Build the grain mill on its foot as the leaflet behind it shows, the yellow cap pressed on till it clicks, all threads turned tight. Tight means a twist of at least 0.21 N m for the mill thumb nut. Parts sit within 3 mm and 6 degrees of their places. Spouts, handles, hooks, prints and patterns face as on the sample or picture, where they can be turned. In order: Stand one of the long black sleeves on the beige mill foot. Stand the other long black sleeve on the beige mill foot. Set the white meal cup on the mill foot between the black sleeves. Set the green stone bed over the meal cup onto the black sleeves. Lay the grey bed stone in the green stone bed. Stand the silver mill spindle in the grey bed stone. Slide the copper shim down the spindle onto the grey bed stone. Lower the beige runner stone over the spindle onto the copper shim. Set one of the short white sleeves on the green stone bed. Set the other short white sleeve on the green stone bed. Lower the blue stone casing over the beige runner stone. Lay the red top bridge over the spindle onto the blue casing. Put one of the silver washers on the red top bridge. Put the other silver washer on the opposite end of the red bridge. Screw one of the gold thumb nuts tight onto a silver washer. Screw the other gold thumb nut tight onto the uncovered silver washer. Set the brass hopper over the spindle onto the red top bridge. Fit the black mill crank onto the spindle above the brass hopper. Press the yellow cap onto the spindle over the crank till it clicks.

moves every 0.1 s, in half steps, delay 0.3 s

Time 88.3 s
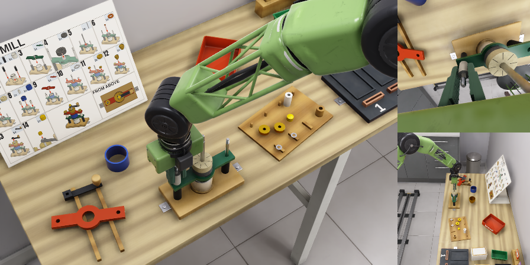C552 R487749413500600499584501554018e568607386

hold
hold
hold
hold
hold
R500484500
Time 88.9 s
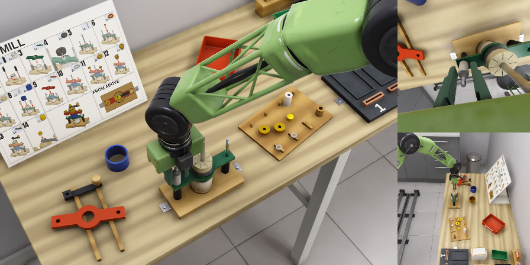C552 R487749413500600499584501554029e568607386

R500464500
R500444500
R502430500500498500500
R504414504500492500500
R511406511500488500500
R526412528500486500500
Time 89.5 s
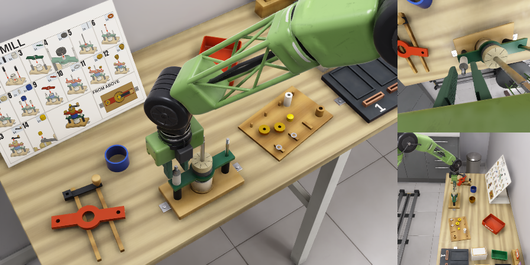C552 R487738413500600499584501555029e573602385

R543424545500482500500
R558454562500482498500
R569488573500484498500
R569514577500486500500
R571524575500486500503
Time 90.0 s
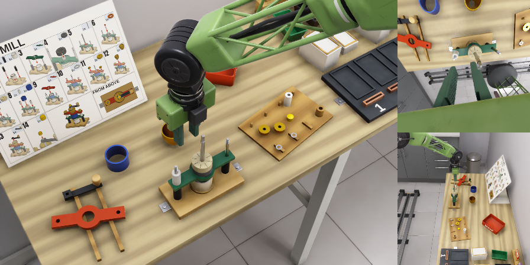C552 R496717422500600499575501566029e586589387

R571532573502488500500
R569536575502488500500
R569534573500488498500
R569534573500488498500
R569534573500490500500
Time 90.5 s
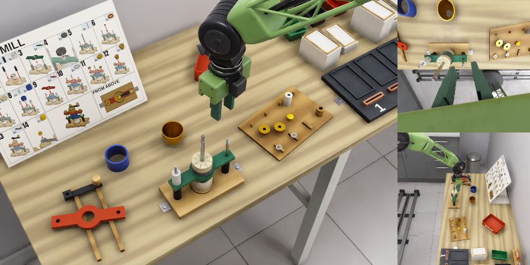C552 R516723442499600500566501575032e595587400

R571532573500490500500
R569534575502488500500
R569534575502488500500
R569534573500488500500
R569536573500488498500
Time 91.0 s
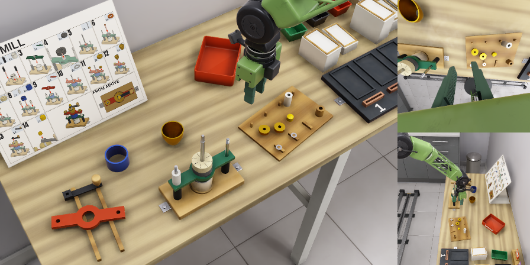C552 R535733462500600500557500582032e602588414

R567538574502488498500
R565544568502488500500
R552560555500492500500
R537572538500494500500
R517564521
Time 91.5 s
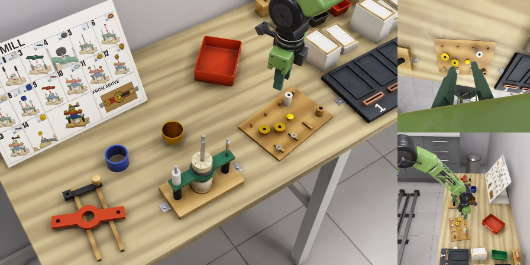C552 R554743482500600500547500588032e609593429

R507544508
R502522500
hold
hold
hold
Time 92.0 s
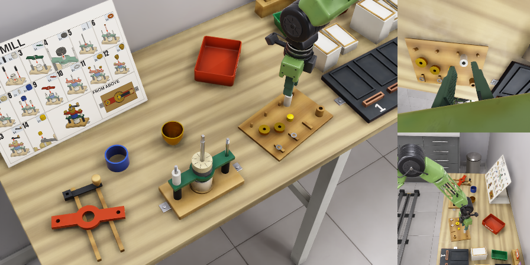C552 R559757487500600500545500589032e607601438

hold
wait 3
R500510500
R500522500
R500532500
R500536500
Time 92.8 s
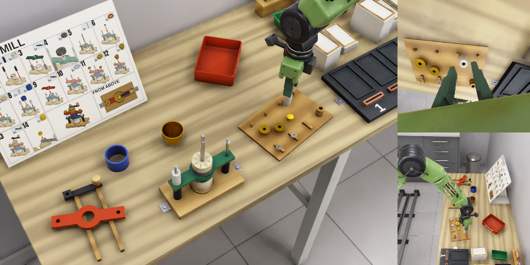C552 R559757487500600500545500589032e606601438

R500534500
R500526500500500500490
R500514500
R500508500
R500504500
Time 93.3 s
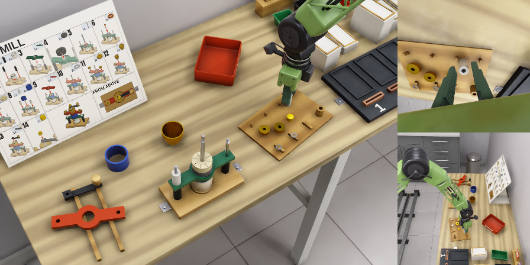C552 R559766487500600500545500589032e603606441

hold
hold
hold
R500502500500500500490
hold
R500500500
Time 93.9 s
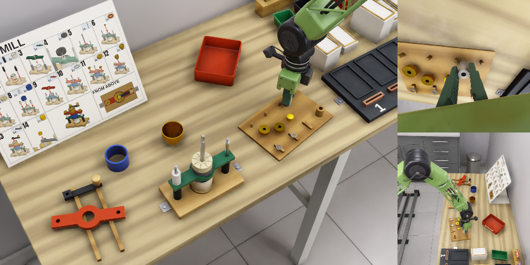C552 R559767487500600500545500589022e603607441

hold
hold
R500500500500500500493
R500500500500500500504
hold
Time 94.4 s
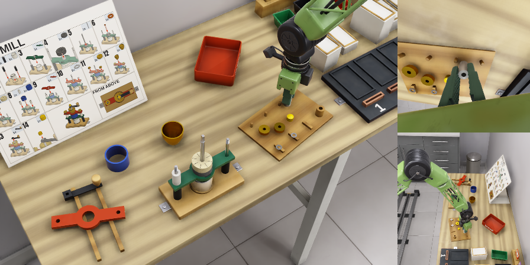C552 R559767487500600500545500589018e603607441

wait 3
R500486500
R500468498
R495448492500506500500
R489438485500512500500
R471436464500516500500
R456442443500518500500
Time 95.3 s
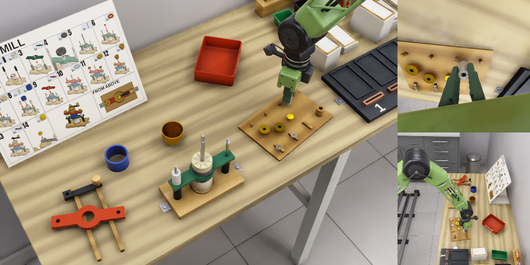C552 R559763487500600500545500589018e605603439

R447450429500518500500
R445456426500518500500
R443456426498518500500
R443458426498518500500
R445456426500518500500
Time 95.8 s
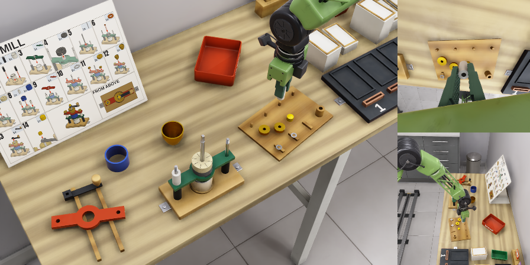C552 R549747474500600501559500581018e603593424

R443456426500518500500
R443456428500518500500
R445456428500518500500
R445456426498518500500
R445460428498518500500
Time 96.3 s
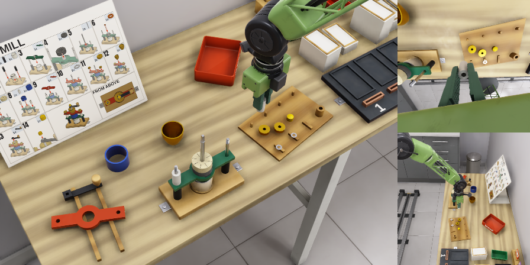C552 R533735454500600500572500570018e599588408

R447478433500516500500
R456500441500514500500
R471520464
R489528487
R498522498
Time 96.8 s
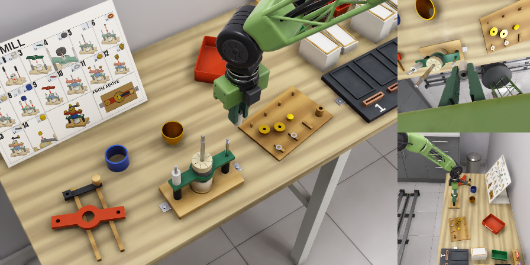C552 R518726434501600500582499557018e594586395

hold
hold
hold
hold
hold
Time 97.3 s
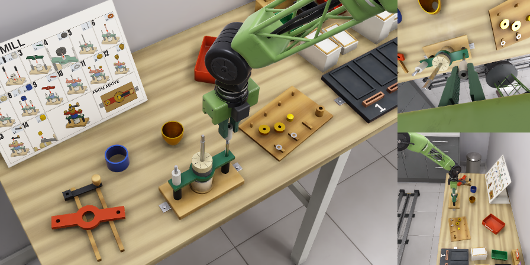C552 R516731431500600500583500555018e591588395

hold
R500508500
R500514500
R500518500500502500500
R500520500
R500532500
R500548500
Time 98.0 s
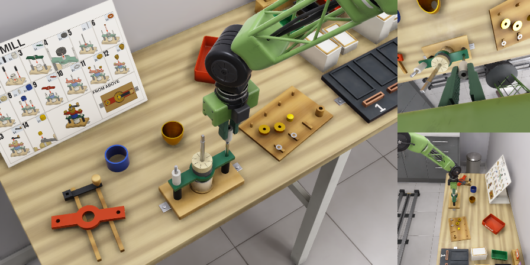C552 R516733431501600500584500555018e590589396

R500556500
R500554500
R500540500
R500526500
R500510500
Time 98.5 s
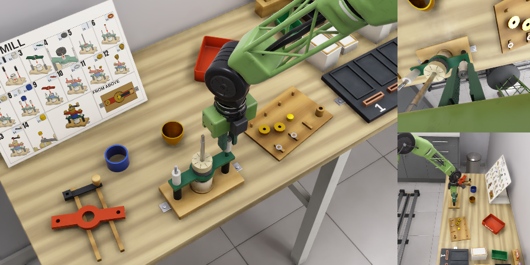C552 R516745431500600500584500555017e584595398

R500502500
hold
hold
R500500500500500500511
hold
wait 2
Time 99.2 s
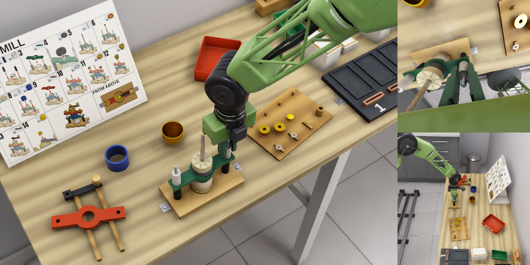C552 R516749431500600500584500555017e583597399

hold
hold
R500484500
R500466500
R500446500
R496438500498502500508
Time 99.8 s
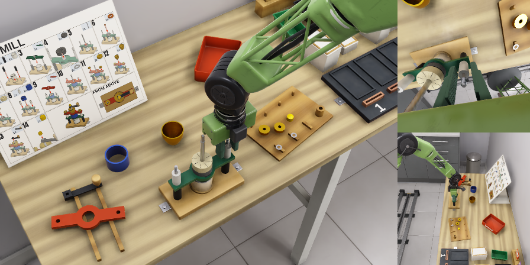C552 R516749431501600500584500555029e583597399

R478440500492510497500
R454452501487518491514
R428486507485522489500
R412516508483520491507
R404532509483520493500
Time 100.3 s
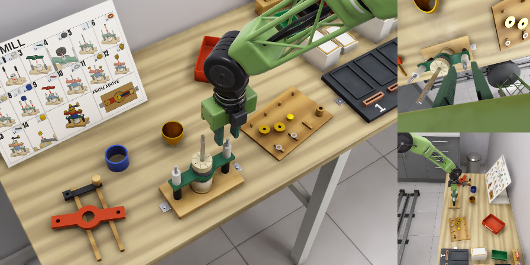C552 R512734432502600496586500550040e587593397

R402534509484520495507
R402530509484520495500
R400532509484520495506
R400532509486520497500
R402532509486520497506
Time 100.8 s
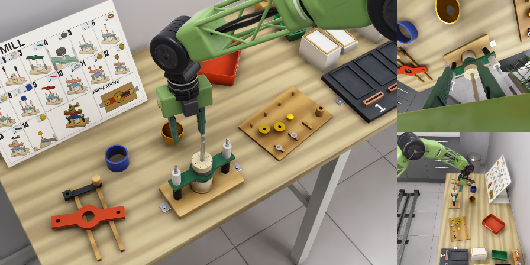C552 R488738434507598480594500533056e569616405

R404530509484520499500
R404534509484520499505
R416540508486518499500
R430552505486516499500
R456550503
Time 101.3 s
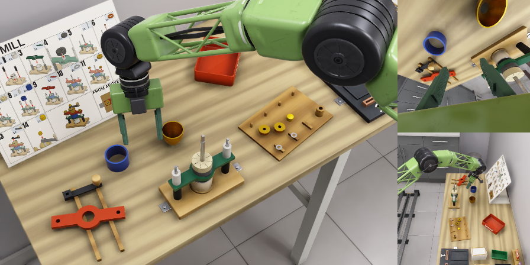C552 R462746437506594465599500515071e554647413

R480542503496504502500
R494522500
hold
hold
hold
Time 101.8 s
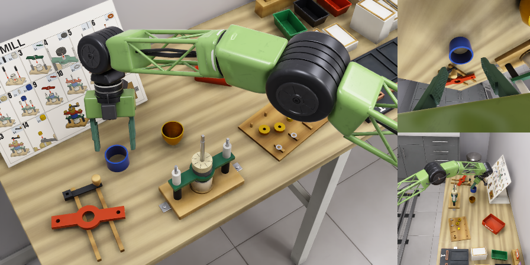C552 R449757438503590458600500506073e547668416

hold
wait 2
R500510500
R500520500
R498530502
R500532502
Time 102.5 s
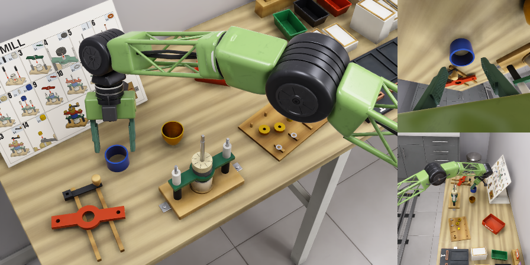C552 R449757438502591458600500506073e547668416

R500530500
R500522498500500500488
R500516498
hold
R500502500
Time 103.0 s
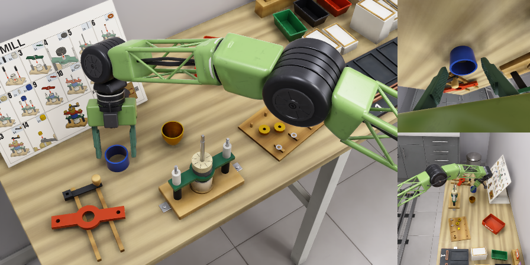C552 R449765438502590457600500506073e546672417

R500500500500500500496
R500502500
R500500500500500500494
hold
hold
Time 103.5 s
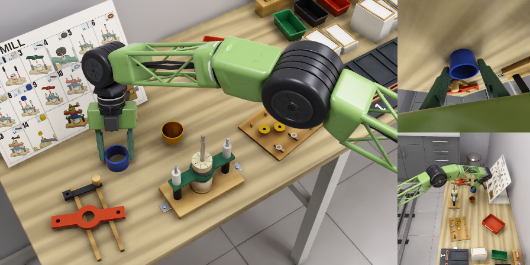C552 R449766438502590457600500506057e546673417

hold
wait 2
R500482500500498500500
R502462498500496500500
R508432497500490500500
R516412495500484500500
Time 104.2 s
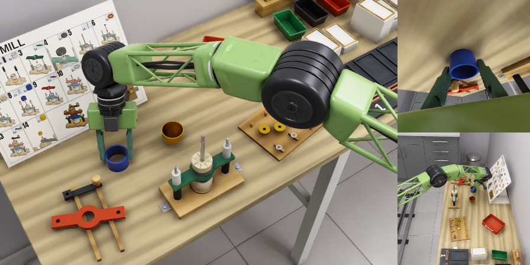C552 R449766438502590457600500506056e546672417

R530402492500482500500
R543400487500480500500
R559406484500478498500
R569416479500478498500
R579426477500480500500
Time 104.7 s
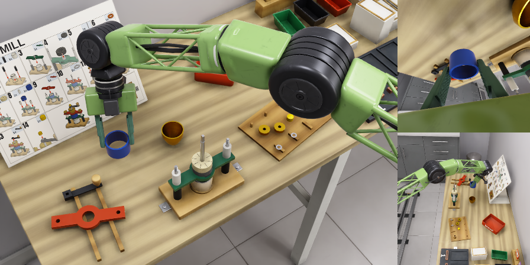C552 R454745436507591458598501518056e551655414

R586432474500482500500
R588434474500482498500
R588438474500480498500
R590438474500480498500
R590440472500480498500
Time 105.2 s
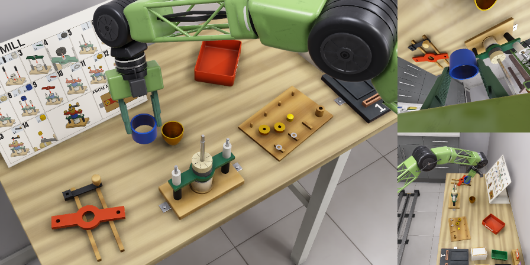C552 R474724430515591460593501536056e564624407

R586458474500482498500
R581484476500484500500
R551532486500488500500
R518576495
R498602500
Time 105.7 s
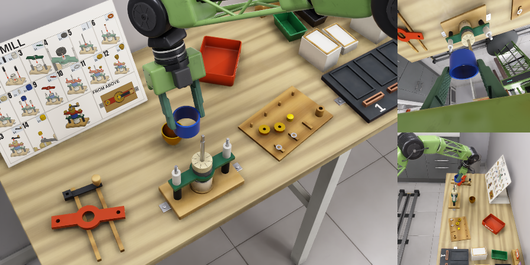C552 R498711422522591464586500552056e579601400

R500592500
R500568500
R500550500
R500524500
hold
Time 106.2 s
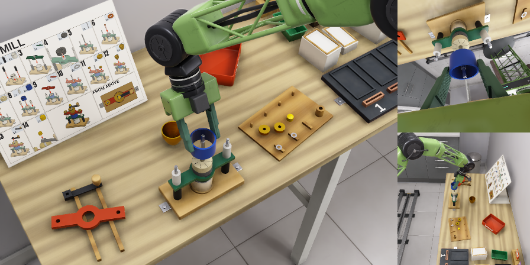C552 R502730421523591464583500555056e573609403

R500500502
hold
R500500500
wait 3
R500508500
R500514500
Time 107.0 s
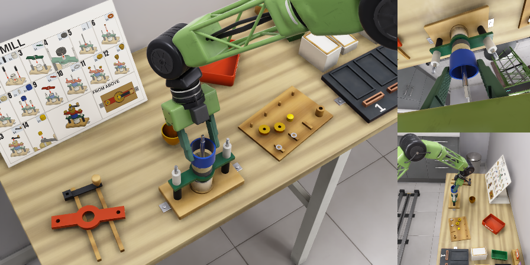C552 R502735421523591465583500555056e572611403

R500518500
R500518500
R500528500
R500536500
R500534500
R500522500
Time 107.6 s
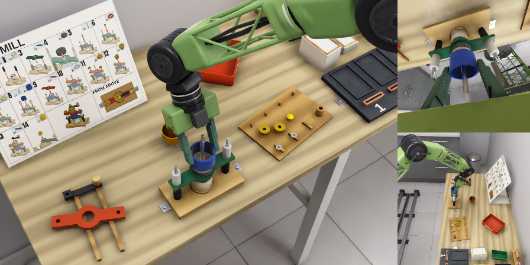C552 R502740421523591465583500555056e571613404

R500512500
hold
hold
hold
R500500500500500500510
